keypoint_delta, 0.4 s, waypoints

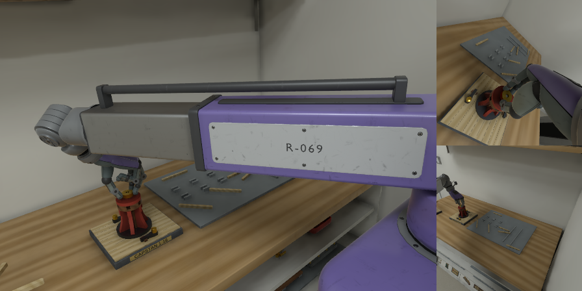R -249 368 663, -1 100 1, 77 0 64, 20, tips 16 28 122, 24 63 123, 6 64 122, -8 28 65, -16 31 57. Base. Camera 498, -3 37 93, 100 7 0

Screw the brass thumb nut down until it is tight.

R500500501493500502510500493t501499500i500502500m500502500r501500500l501500501 B500500500
